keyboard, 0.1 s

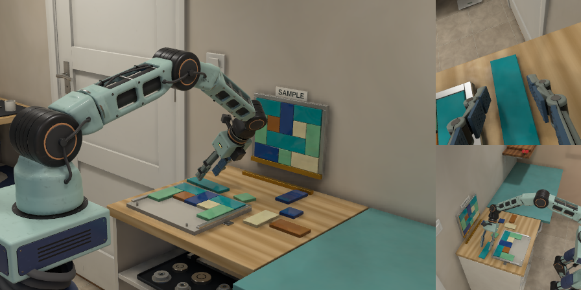R -17 590 1727, -44 77 47, 74 0 68, 57. Base. Camera 640, 0 28 96, 100 -2 0

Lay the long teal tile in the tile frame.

> f7
